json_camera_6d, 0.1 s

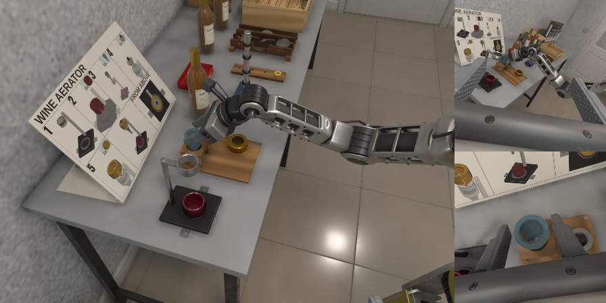R -89 -51 943, -71 29 64, 28 -72 63, 53. L 94 177 362, -21 -68 70, 95 -30 -1, 110. Base. Camera 785, -1 -66 -75
{"right": {"position": [-0.089, -0.051, 0.943], "rotation": [-0.653, -0.624, -0.430, 0.276, -0.724, 0.632], "gripper": 0.053}, "left": {"position": [0.094, 0.177, 0.362], "rotation": [-0.212, -0.665, -0.716, 0.954, -0.299, -0.006], "gripper": 0.110}, "base": [0.000, 0.000, 0.000]}

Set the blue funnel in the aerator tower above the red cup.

{"right": {"position": [-0.089, -0.051, 0.943], "rotation": [-0.652, -0.624, -0.430, 0.276, -0.724, 0.632], "gripper": 0.041}, "left": {"position": [0.094, 0.177, 0.362], "rotation": [-0.212, -0.665, -0.716, 0.954, -0.299, -0.006], "gripper": 0.110}, "base": [0.000, 0.000, 0.000]}
